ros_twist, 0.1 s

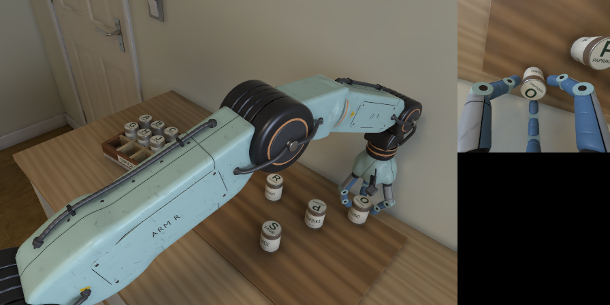R 650 -209 72, 1 0 -100, 27 96 0, 51, tips 0 -33 147, 29 17 147, -29 16 146. Base. Camera -14 -304 678, 63 47 -62, 61 -79 1

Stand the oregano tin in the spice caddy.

twist: {linear: {x: 0.000, y: 0.000, z: 0.000}, angular: {x: 0.00, y: 0.00, z: 0.00}}
gripper: {position: 0.045}
thumb: {thumb_x: 0.000, thumb_y: 0.060, thumb_z: 0.000}
index: {index_x: -0.046, index_y: -0.029, index_z: -0.001}
middle: {middle_x: 0.033, middle_y: -0.022, middle_z: 0.001}
cmd_vel: {linear: {x: 0.000, y: 0.000}, angular: {z: 0.00}}
